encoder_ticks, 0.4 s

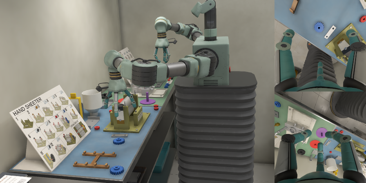R joints 117 73 -91 124 -118 133 99, 345 -357 270, -1 0 -100, 7 100 0, 40, tips 0 -36 147, 21 12 147, -21 13 146. L joints 98 59 -92 112 -122 115 -5, 444 311 172, -1 1 -100, 94 -34 -1, 142, tips 0 82 146, 71 -41 147, -70 -41 147. Torso joints 388. Base. Camera -42 1666 669, 26 -92 -28, -96 -26 -7
3378,2873,1009,3458,702,3566,3174,40,0,-36,147,21,12,147,-21,13,146,3167,2719,1002,3325,657,3355,1995,142,0,82,146,71,-41,147,-70,-41,147,388,0,0,2048

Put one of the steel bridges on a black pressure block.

3378,2873,1009,3458,702,3566,3174,40,0,-36,147,21,12,147,-21,12,146,3162,2745,945,3339,668,3270,1606,142,0,82,147,71,-41,147,-70,-41,147,388,0,0,2048
